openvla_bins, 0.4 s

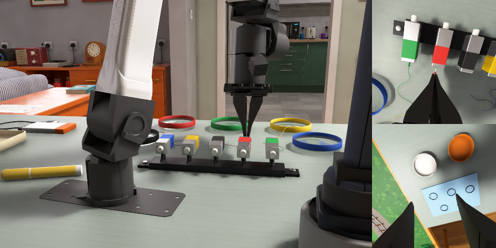R 563 -60 593, 3 96 28, -95 -6 32, 75. L 108 18 628, -2 100 8, -98 -3 21, 2. Camera 217, -2 -97 -24

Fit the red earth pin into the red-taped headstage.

128 128 128 128 128 128 255 126 129 126 125 128 122 0
